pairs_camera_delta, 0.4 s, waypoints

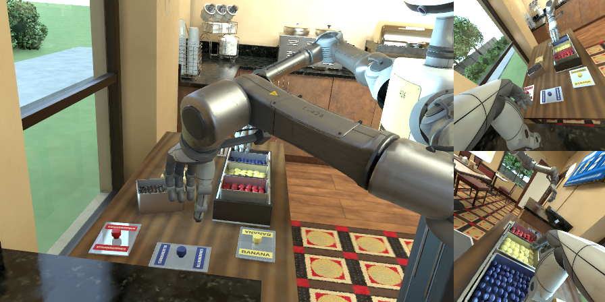R 78 -12 1424, -9 98 17, -24 15 -96, 104, tips 8 -17 129, 24 118 133, 6 120 131, -11 120 127. L -62 96 719, -6 93 37, 42 36 -83, 57, tips 13 -14 134, 25 -87 136, 7 -87 135, -11 -88 131. Base. Camera 660, 7 -93 -37

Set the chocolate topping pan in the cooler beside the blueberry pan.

R: position x=-49 y=+9 z=-30 rotation rx=+0.1 ry=+25.1 rz=+8.8 thumb thumb_x=+0 thumb_y=-1 thumb_z=+0 index index_x=+0 index_y=+6 index_z=-3 middle middle_x=+0 middle_y=+1 middle_z=-1 ring ring_x=+0 ring_y=+1 ring_z=+0 | L: position x=+0 y=+0 z=+0 grip=-1 thumb thumb_x=+0 thumb_y=+0 thumb_z=+0 index index_x=+0 index_y=+0 index_z=+0 middle middle_x=+0 middle_y=+0 middle_z=+0 ring ring_x=+0 ring_y=+0 ring_z=+0 | base forward=+0 left=+0 turn_left=+0.0
